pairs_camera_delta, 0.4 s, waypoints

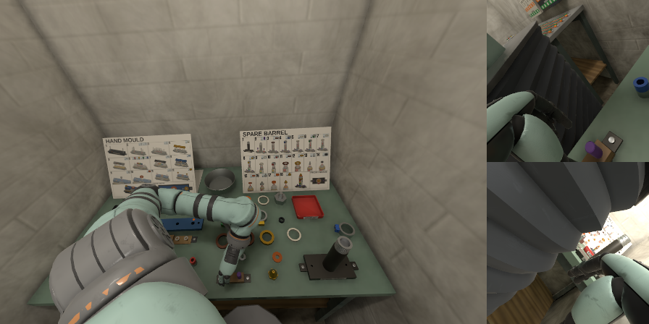R 245 555 292, 2 50 87, -21 -85 49, 81, tips 13 -10 103, 18 89 104, 3 90 105. L -50 329 500, -9 75 65, 26 -61 75, 35, tips 13 -5 105, 13 -67 105, 5 -37 63. Base. Head 45 36. Camera 639, -5 -78 -63

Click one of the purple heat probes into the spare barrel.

R: position x=+0 y=+0 z=+0 rotation rx=+0.0 ry=+0.0 rz=+0.1 thumb thumb_x=+0 thumb_y=+0 thumb_z=+0 | L: position x=+0 y=+7 z=+5 rotation rx=+0.0 ry=+0.0 rz=+0.0 grip=-14 thumb thumb_x=+0 thumb_y=-7 thumb_z=+0 index index_x=+0 index_y=+9 index_z=-1 middle middle_x=+0 middle_y=+0 middle_z=+0 | base forward=+0 left=+0 turn_left=+0.0 | head pan=-0.1 tilt=+0.0
